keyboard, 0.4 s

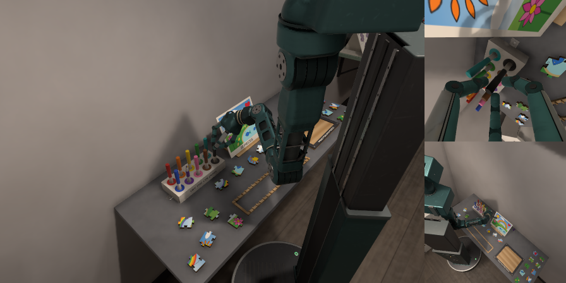R -27 734 862, -58 81 -8, 56 32 -76, 30, tips 0 -23 152, 19 11 152, -21 12 153. Base. Camera 873, -4 64 77, 100 7 0

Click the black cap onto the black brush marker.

> d12 r30 w1
